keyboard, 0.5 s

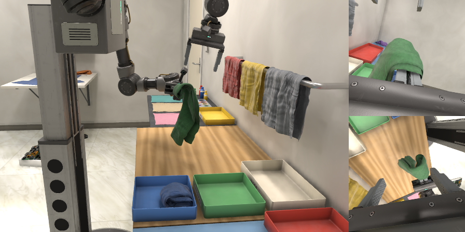R 96 113 1061, -19 96 18, -98 -20 1, 98. L 25 226 1132, 8 -10 -99, -99 -14 -7, 4. Base. Camera 537, 0 28 96, 100 -1 0

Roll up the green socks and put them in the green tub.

R> a3 f1 s6 j2 L> r1 w2 i1 l15 x1
